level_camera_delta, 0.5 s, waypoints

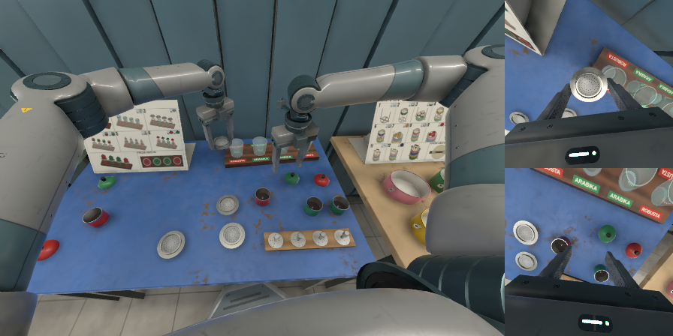R 124 449 400, 0 100 0, 95 0 31, 82. L -129 458 545, 0 100 -2, 73 1 68, 86. Base. Head -13 49. Camera 596, 0 75 66, 100 0 0

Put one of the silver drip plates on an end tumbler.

R500500500 L555502541502500500493 B500500500
